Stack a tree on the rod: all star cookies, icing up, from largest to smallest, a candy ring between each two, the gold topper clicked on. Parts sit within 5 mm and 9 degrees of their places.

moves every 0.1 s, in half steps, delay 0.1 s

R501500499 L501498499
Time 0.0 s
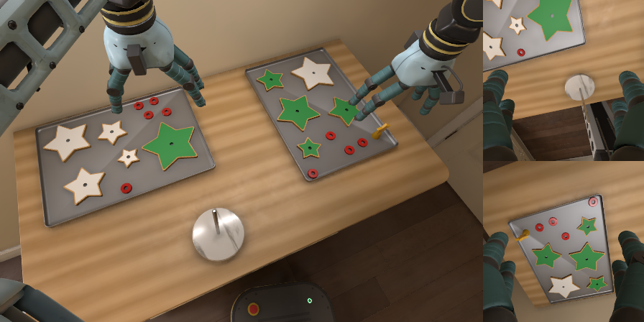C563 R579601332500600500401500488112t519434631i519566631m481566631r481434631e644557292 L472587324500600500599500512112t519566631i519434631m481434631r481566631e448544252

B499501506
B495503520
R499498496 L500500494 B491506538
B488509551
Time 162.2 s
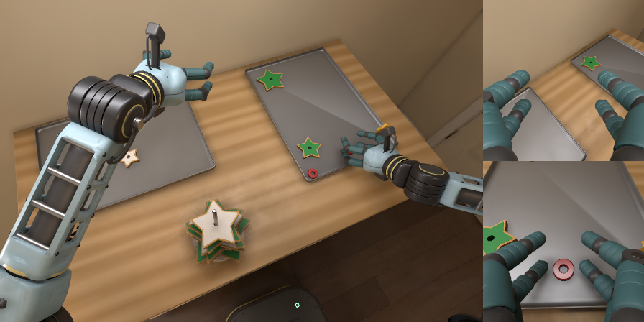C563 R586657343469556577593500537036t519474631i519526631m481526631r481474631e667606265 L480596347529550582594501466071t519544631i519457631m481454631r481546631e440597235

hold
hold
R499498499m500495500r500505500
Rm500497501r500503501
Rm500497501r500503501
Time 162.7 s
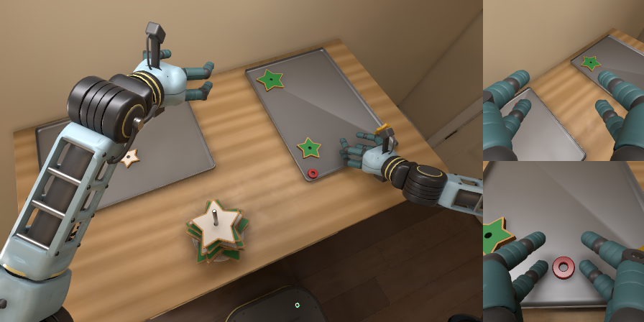C563 R586659343469556577593500537036t519474631i519526631m481525631r481475631e667606265 L480596347529550582594501466071t519544631i519457631m481454631r481546631e440597235

Rm500497501r500503501
Rm500496501r500504501
Rm500495500r500505500
Rm500495500r500505500
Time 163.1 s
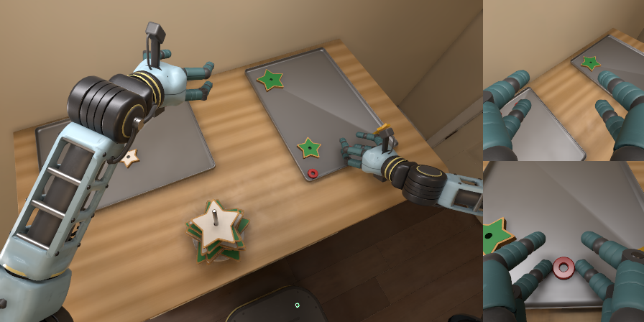C563 R585659343469556577593500537036t519474631i519526631m481521633r481479633e667606266 L480596347529550582594501466071t519544631i519457631m481454631r481546631e440597235

Rm500494499r500506499
Rr500506499
hold
hold
R500476497
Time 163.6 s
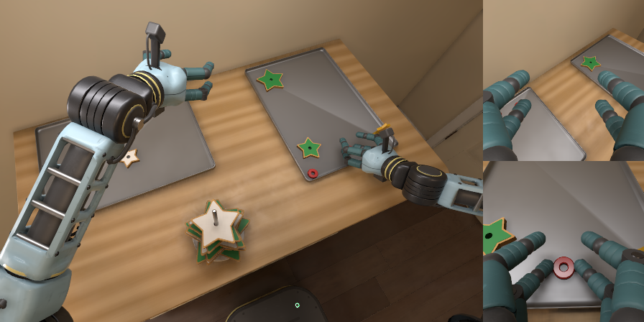C563 R585659343469556577593500537036t519474631i519526631m481520633r481480633e667606266 L480596347529550582594501466071t519544631i519457631m481454631r481546631e440597235

R499452496
R490430493497496500500
R479420487493490499500
R456416476487482493500
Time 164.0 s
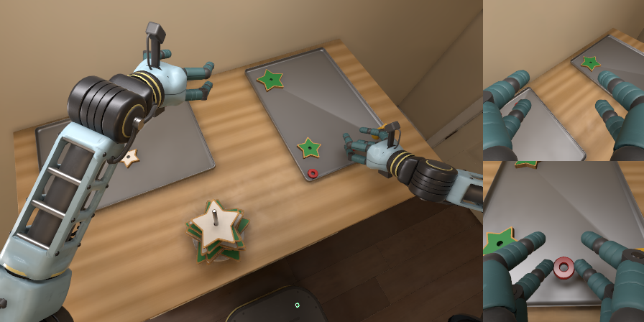C563 R585652343469556577593501537036t519474631i519526631m481520633r481481633e668605264 L480596347529550582594501466071t519544631i519457631m481454631r481546631e440597235

R434418464483474491500
R416426451483466491500
R408432444487462493500
R404442440493460496500e467486552 Le503500500
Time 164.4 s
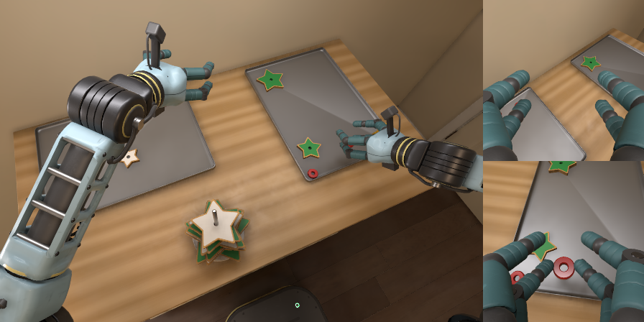C563 R573637336460565564585500552036t519474631i519526631m481520633r481481633e665604268 L480596347529550582594501466071t519544631i519457631m481454631r481546631e440597235

R401448437499458499500
R400454436501456501500
R400458433504456504500
R399460434504456507500
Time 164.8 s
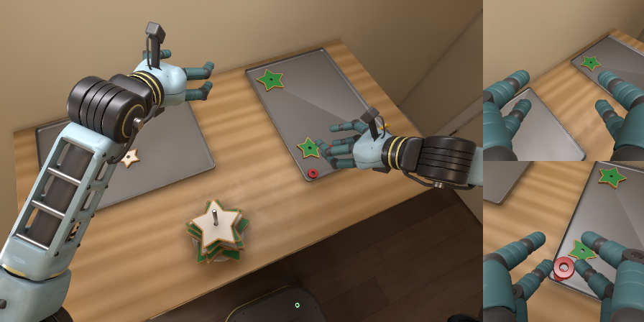C563 R555628325446567552569500572036t519474631i519526631m481520633r481481633e660601277 L480596347529550582594501466071t519544631i519457631m481454631r481546631e440597235

R399462434504458507500
R399462434504458507500
R399462434504456507500
R399462434503456509500
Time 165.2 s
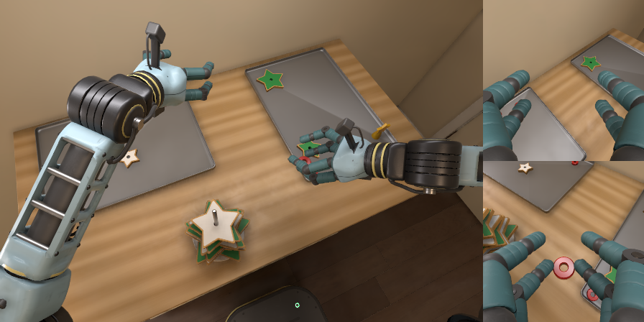C563 R539622315434564540551500586036t519474631i519526631m481520633r481481633e651599287 L480596347529550582594501466071t519544631i519457631m481454631r481546631e440597235

R399462434501456507500
R399460434501456507500e422482546
R400460436500456508500
R403462436501458510500
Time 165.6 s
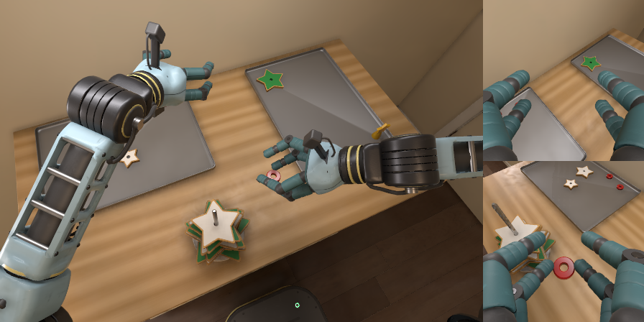C563 R521615303423561521526500596036t519474631i519526631m481520633r481481633e638597296 L480596347529550582594501466071t519544631i519457631m481454631r481546631e440597235

R406464438501460510500
R420470447500466508500
R439476461500474506500
R466486477
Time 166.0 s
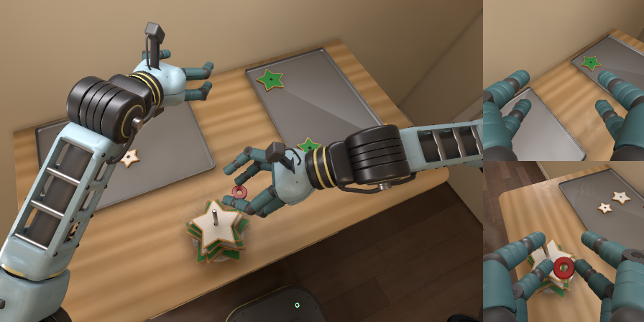C563 R503608291418557500500500600036t519474631i519526631m481520633r481481633e623595301 L480596347529550582594500466071t519544631i519457631m481454631r481546631e440597235

R486492489500494503500
hold
hold
hold
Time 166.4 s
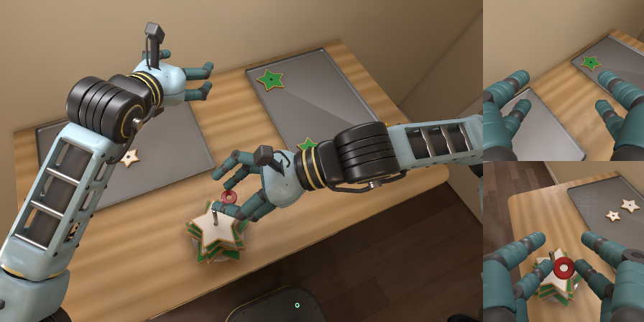C563 R500606289417556496496500600036t519474631i519526631m481520633r481481633e618595302 L480596347529550582594501466071t519544631i519457631m481454631r481546631e440597235

R501500499
hold
hold
R504500499
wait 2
R501500499
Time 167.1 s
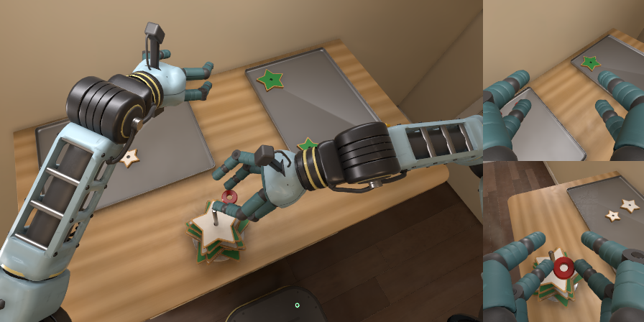C563 R500607289417556496496500600036t519474631i519526631m481520633r481481633e619595302 L480596347529550582594500466071t519544631i519457631m481454631r481546631e440597235

hold
hold
R485498484
R469498474
R463500469
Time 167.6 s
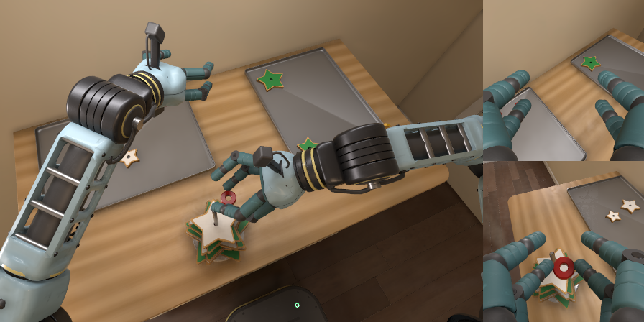C563 R499607288417556496496500600036t519474631i519526631m481520633r481481633e618595302 L480596347529550582594501466071t519544631i519457631m481454631r481546631e440597235

R469504474
R482508481
R493510490
R499514496
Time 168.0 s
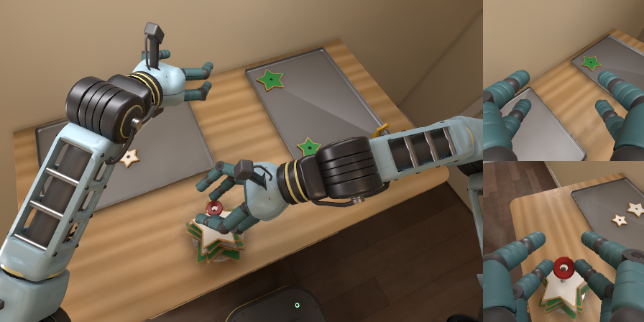C563 R494607284417556496496500600036t519474631i519526631m481520633r481481633e612593303 L480596347529550582594500466071t519544631i519457631m481454631r481546631e440597235

R501518499e503502500
R501528499
R501540499
R503560497
